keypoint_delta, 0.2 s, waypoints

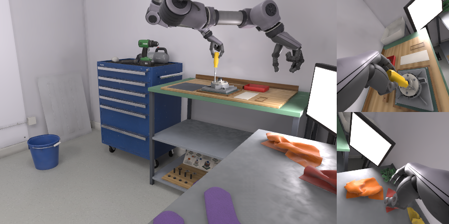R 441 124 1007, 0 100 0, 100 0 -3, 41, tips 15 19 124, 23 75 126, 5 75 125, -11 40 66, -27 38 59. L 323 146 1809, 2 100 4, -99 2 10, 19, tips 11 -29 124, 22 -64 125, 5 -62 125, -12 -43 56, -28 -40 50. Base. Camera 1243, 0 29 96, 100 -1 0

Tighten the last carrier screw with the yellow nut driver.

R500500499496500501505500501t500500500i500500500m500501500r500500500l500500500 L500498500514499500485500501t509465484i498525489m500513494r500500500l500500500 B500500500
